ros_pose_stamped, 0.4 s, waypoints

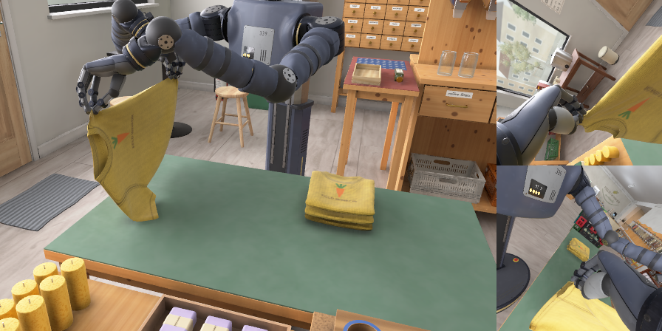R 398 -96 302, -7 20 -98, -36 91 21, 0, tips 15 48 121, 24 51 125, 4 54 125, -13 48 121, -28 50 109. L 754 44 303, 42 -5 -91, -36 91 -21, 0, tips 12 -47 121, 22 -54 125, 3 -57 126, -13 -50 122, -28 -52 109. Base. Camera 1229 832 583, -72 -55 -43, -62 78 3
right_pose: {position: {x: 0.3979, y: -0.0964, z: 0.3021}, orientation: {x: 0.188, y: -0.976, z: -0.104, w: 0.017}}
right_gripper: {position: 0.0000}
right_thumb: {thumb_x: 0.0149, thumb_y: 0.0476, thumb_z: 0.1214}
right_index: {index_x: 0.0238, index_y: 0.0512, index_z: 0.1250}
right_middle: {middle_x: 0.0037, middle_y: 0.0537, middle_z: 0.1249}
right_ring: {ring_x: -0.0126, ring_y: 0.0477, ring_z: 0.1214}
right_little: {little_x: -0.0280, little_y: 0.0501, little_z: 0.1093}
left_pose: {position: {x: 0.7544, y: 0.0443, z: 0.3025}, orientation: {x: -0.203, y: 0.955, z: -0.068, w: 0.205}}
left_gripper: {position: 0.0000}
left_thumb: {thumb_x: 0.0120, thumb_y: -0.0475, thumb_z: 0.1209}
left_index: {index_x: 0.0222, index_y: -0.0539, index_z: 0.1249}
left_middle: {middle_x: 0.0031, middle_y: -0.0567, middle_z: 0.1256}
left_ring: {ring_x: -0.0127, ring_y: -0.0500, ring_z: 0.1216}
left_little: {little_x: -0.0280, little_y: -0.0522, little_z: 0.1089}
base: {forward: 0.0000, left: 0.0000, turn_left: 0.000}

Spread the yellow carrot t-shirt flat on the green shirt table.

right_pose: {position: {x: 0.4056, y: -0.1222, z: 0.3471}, orientation: {x: 0.187, y: -0.976, z: -0.105, w: 0.019}}
right_thumb: {thumb_x: 0.0198, thumb_y: 0.0734, thumb_z: 0.1065}
right_index: {index_x: 0.0191, index_y: 0.0346, index_z: 0.1169}
right_middle: {middle_x: 0.0046, middle_y: 0.0442, middle_z: 0.1202}
right_ring: {ring_x: -0.0125, ring_y: 0.0483, ring_z: 0.1212}
right_little: {little_x: -0.0277, little_y: 0.0507, little_z: 0.1093}
left_pose: {position: {x: 0.7621, y: 0.0185, z: 0.3475}, orientation: {x: -0.207, y: 0.949, z: -0.079, w: 0.224}}
left_thumb: {thumb_x: 0.0193, thumb_y: -0.0724, thumb_z: 0.1067}
left_index: {index_x: 0.0194, index_y: -0.0366, index_z: 0.1168}
left_middle: {middle_x: 0.0045, middle_y: -0.0458, middle_z: 0.1204}
left_ring: {ring_x: -0.0127, ring_y: -0.0506, ring_z: 0.1216}
